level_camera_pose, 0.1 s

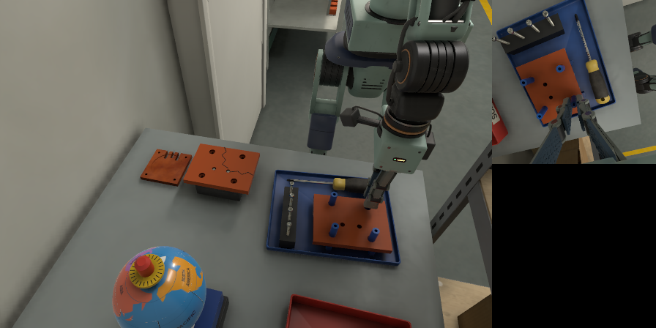R 230 519 371, 0 100 -1, 25 1 97, 12. Base. Camera 589, -2 75 66, 100 3 0
R558630343500600499525501597012 B500500500

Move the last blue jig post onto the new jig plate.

R558630343499600499525501597026
